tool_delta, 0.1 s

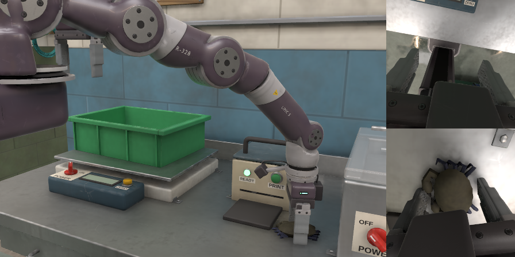R 240 409 763, 0 100 0, -14 0 -99, 79. L -268 60 875, 0 100 0, 89 0 -46, 94. Camera 422, 0 22 98, 100 0 0

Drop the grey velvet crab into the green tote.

R500500499500500500497 L500500500500500500500
